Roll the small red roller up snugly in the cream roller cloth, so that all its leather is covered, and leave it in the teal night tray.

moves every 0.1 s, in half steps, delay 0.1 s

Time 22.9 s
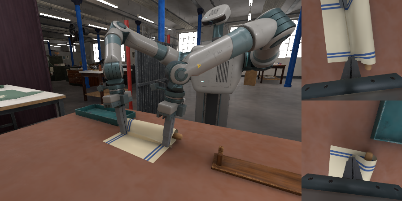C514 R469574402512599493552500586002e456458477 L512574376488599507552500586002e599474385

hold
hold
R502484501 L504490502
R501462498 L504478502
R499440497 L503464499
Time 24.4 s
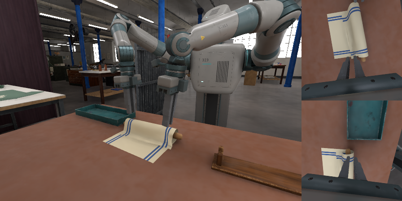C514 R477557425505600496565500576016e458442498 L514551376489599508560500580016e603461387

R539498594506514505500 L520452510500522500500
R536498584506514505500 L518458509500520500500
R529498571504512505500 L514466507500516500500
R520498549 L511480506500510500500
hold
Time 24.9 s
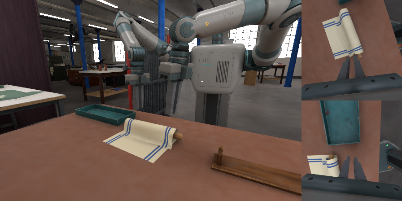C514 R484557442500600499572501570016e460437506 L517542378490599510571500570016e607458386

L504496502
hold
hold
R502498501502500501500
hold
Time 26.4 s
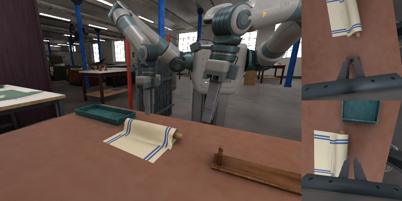C514 R498557414500600501556500583016e461436469 L544542356488599508556500583016e630458383

hold
hold
hold
hold
hold
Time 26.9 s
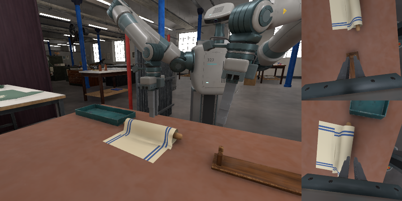C514 R502557409500600500552500585016e462436462 L550542353488599507552500585016e635458383

hold
hold
hold
R510512512500500500518
R516528517e490522484
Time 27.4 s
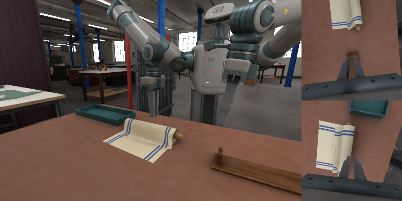C514 R502557408500600500552500585016e462436461 L550542353488599507552500586016e635458383

R513536514500498500500e483536480
R504534502e478542482
R491520482e483532485
R482506466
R474496455 L504498502
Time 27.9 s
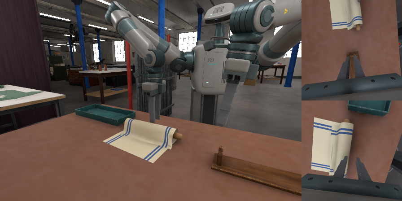C514 R503563409500600500551500586033e460442459 L550542353488599507552500586016e635458383

R471500451
R470502449
R470502449
R469506450
R469508450
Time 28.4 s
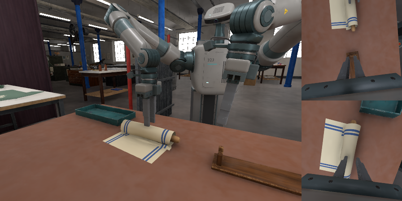C514 R497563399500600500552500586034e459444456 L551542353488599507552500586016e635458383

R471504451
R471498451
R472494450
R470494449
R469498448
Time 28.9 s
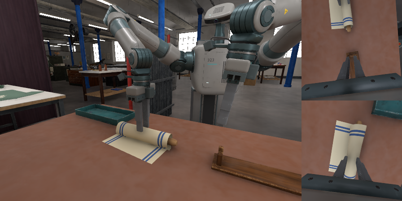C514 R489563387500600501551499586034e460448450 L551542353488599507552500586016e635458383

R469502448
R472504454
R477504461
R481506468
R485504472
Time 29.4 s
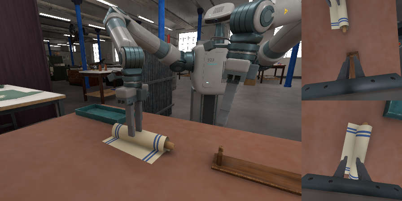C514 R484563377500600501551499586033e461451446 L551542353488599507552500586016e635458383

R491490482
R498474495
R513460518
R527458543
R542470567
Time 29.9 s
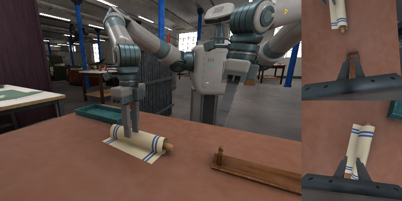C514 R482559375500600500551500586034e461449447 L551542353488599507552500586016e635458383

R551484580
R549494579
R541498569
R528498546
hold
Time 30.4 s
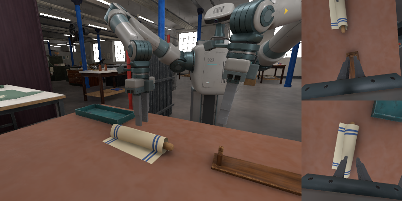C514 R491557390500600500551500586034e460444456 L551542353488599507552500586016e635458383

hold
hold
hold
R504516502
R504532505
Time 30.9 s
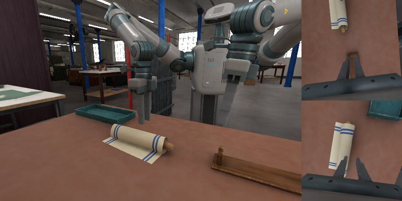C514 R492557392500600500552500586034e460444456 L551542353488599507552500586016e635458383

R503540499
R497534492
R487516477498502499500
R478504464
R472500454
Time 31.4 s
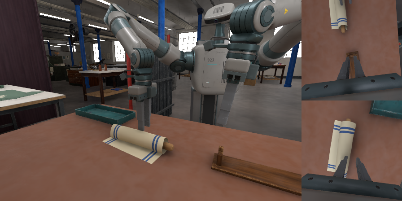C514 R491563389500600500552500586033e460447452 L551542353488599507552500586016e635458383

R469502450
R469504450
R471504451
R471508451
R471508451
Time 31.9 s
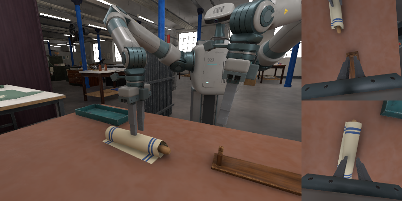C514 R485563378500600500552500585034e461450446 L551542353488599507552500586016e635458383

R471504451
R471496451
R469494450
R469498450
R471502451
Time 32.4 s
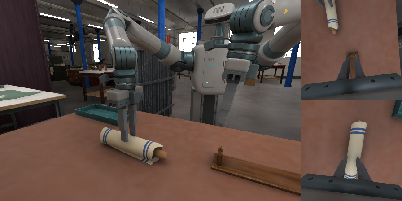C514 R478563368501600500552499585034e463454440 L551542353488599507552500586016e635458383

R472504454
R477504461
R481504468
R487496477
R493486487
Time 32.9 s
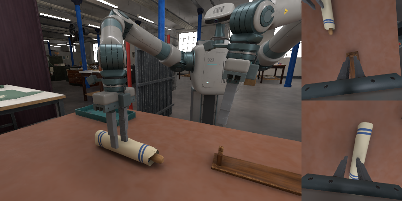C514 R473563359501600501552499585034e465458435 L551542353488599507552500586016e635458383

R504470505
R514458521e494482520
R525464540e490478528
R531480550e487482529
R525492538e494490517
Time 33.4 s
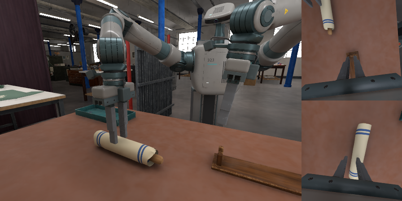C514 R474557362500600500552500585034e463453440 L551542353488599507552500586016e635457383

R514496521
hold
hold
hold
hold
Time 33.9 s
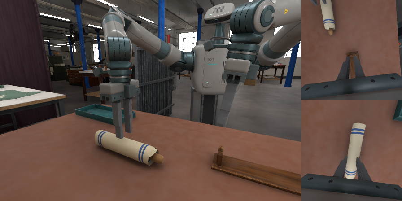C514 R476557365500600500552500585034e462452441 L551542353488599507552500586016e635458383

hold
hold
R502498501500500500540
R504498502500500500540
R504498502500500500540
R504498502500500500526
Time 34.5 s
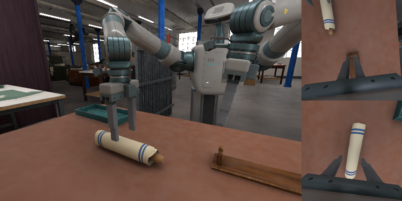C514 R476557365501600500552500585094e462452441 L551542353488599507552500586016e635458383

hold
hold
R501500503
R503520504
R503542506
R504560509501498503500
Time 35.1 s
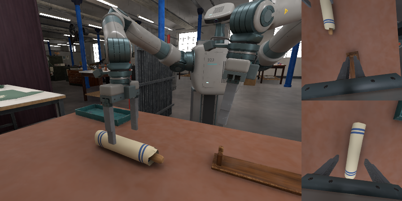C514 R477560365501600500552500585100e462454440 L551542353488599507552500586016e635458383

R504568509
R504564509
R505556507
R504536505
hold
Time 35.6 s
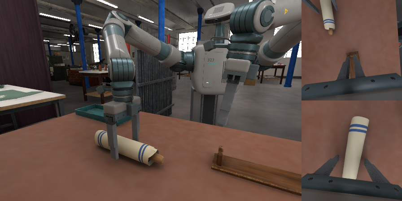C514 R477574367500600501551500586100e463459436 L551542353488599507552500586016e635458383

hold
hold
hold
R501498503500500500460
R501498503500500500460
R501498503500500500460
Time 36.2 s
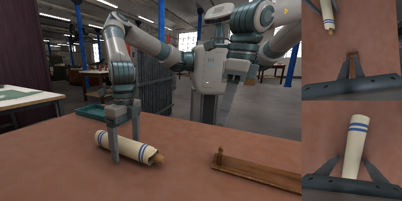C514 R477574367500600500551500586077e463459436 L551542353488599507552500586016e635458383

R504496502500500500487
hold
hold
R502496501500500500492
hold
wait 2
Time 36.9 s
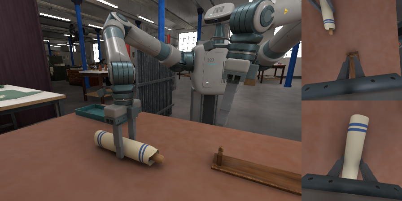C514 R477574367500600501551500586055e463459436 L551542353488599507552500586016e635458383

hold
hold
R504496502
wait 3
R504470502
R503444504
R499410506
R493396519
R477412549e473472565
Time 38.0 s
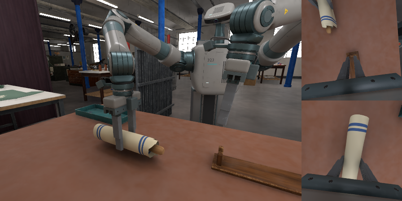C514 R477565367500600500551500586055e462456439 L551542353488599507552500586016e635458383

R460444581
R446476605500502500500
R439490613
R440494615
R442494616
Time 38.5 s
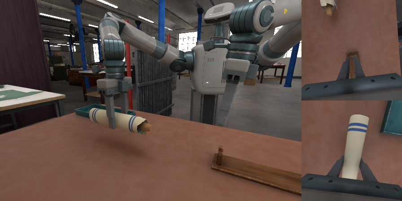C514 R467556385500600499552501585055e453452459 L550542353488599507552500585016e635458383

R441496618
R441498614
R449498599e459578614
R458498582
R466496570
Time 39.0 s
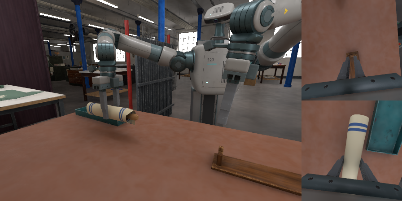C514 R454556410501600499552500585055e441467492 L550542353488599507552500586016e635458383

R466496566e492530568
R467496568e507482560
R464494574e522438554
R461494579e527428557
R455494592e530432563
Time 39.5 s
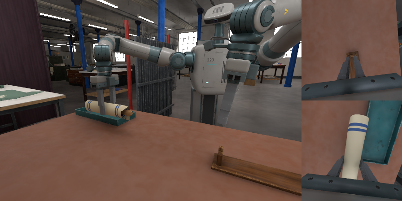C514 R446556424500600500552500585055e442464506 L551542353488599507552500586016e635458383

R446496605e534440574
R441496614e537446576
R439496617e538454574
R439494617e538462571
R443498610e533472562
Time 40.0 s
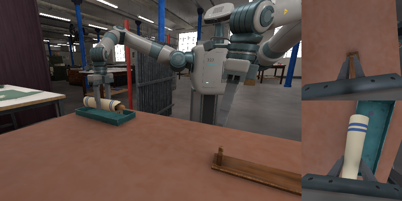C514 R435556445500600499552500585055e449454520 L550542353488599507552500586016e635458383

R454508589e522486545
R470518563e510496525
R484514535
R494506517
R499498506499502502500
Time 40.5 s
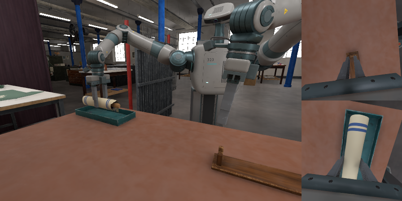C514 R426559460500600500552500585055e454450529 L550542353488599507552500586016e635458383

hold
hold
R502496501500500500500
R502496501
hold
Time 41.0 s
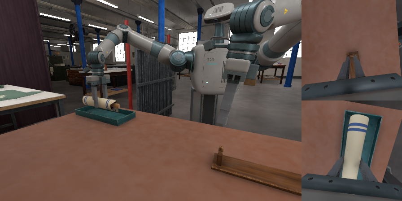C514 R426559460500600500553500585055e454450530 L551542353488599507552500586016e635458383

hold
R502516501
R502536501
R504550505
R509548509
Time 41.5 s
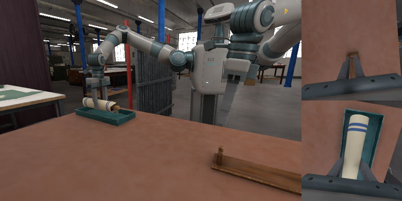C514 R426565460500600500553500585055e452452528 L551542353488599507552500586016e635458383

R512538515
R514530521
R514524521500498500500
R513520518
R508512511
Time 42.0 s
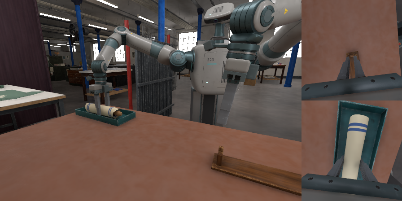C514 R428572463500600500552500585055e452453528 L551542353488599507552500586016e635458383

hold
hold
hold
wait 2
R504498502500500500529 L502498501500500500540
L504498502500500500540
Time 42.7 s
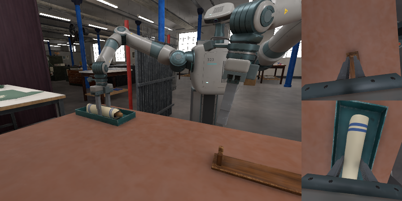C514 R429573464500600500552500585055e451453528 L551542353488599507552500586033e635458383

L503498504500500500540
L503498504500500500529
hold
hold
R502490501 L502498501
R502476501
